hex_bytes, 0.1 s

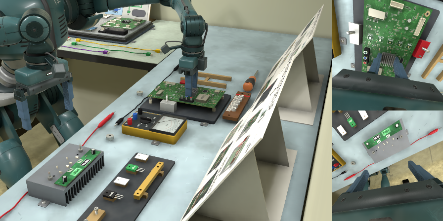R -270 453 868, 0 100 0, -61 0 -80, 110. L 80 561 1241, 0 100 0, 38 0 92, 34. Base. Camera 1413, 0 46 89, 100 0 0

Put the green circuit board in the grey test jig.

8008008008008008000007FF7FF821800800800FFF800800800
